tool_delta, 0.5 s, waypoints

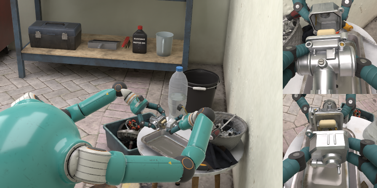R 164 971 1641, -48 58 66, 65 -27 71, 45, tips 0 -32 145, 12 30 147, -12 30 147. L 96 986 1701, 76 46 -46, -64 40 -65, 51, tips 0 31 144, 12 -35 147, -12 -41 147. Camera 1528, 1 45 90, 100 -2 0

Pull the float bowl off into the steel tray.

R500500500500500454486t500526492i500479494m500481495 L472499513504487485485t500480495i500519496m500526495
